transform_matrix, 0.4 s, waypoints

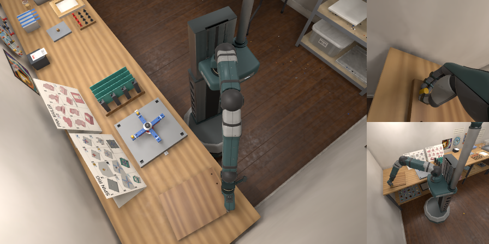R 697 -281 836, 0 0 -100, 91 -42 0, 10, tips 15 30 125, 24 56 125, 6 55 126. Base. Camera 728 -453 2100, -41 10 -90, 40 91 -8
matrix: 0.423 0.906 -0.002 0.697 0.906 -0.423 0.001 -0.281 0.000 -0.002 -1.000 0.836; gripper: 0.010; thumb: 0.015 0.030 0.125; index: 0.024 0.056 0.125; middle: 0.006 0.055 0.126
base: 0.000 0.000 0.000

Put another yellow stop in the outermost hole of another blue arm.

matrix: 0.424 0.906 -0.003 0.697 0.906 -0.424 0.000 -0.281 -0.001 -0.002 -1.000 0.844; gripper: 0.000; thumb: 0.017 0.049 0.119; index: 0.022 0.047 0.123; middle: 0.006 0.050 0.122
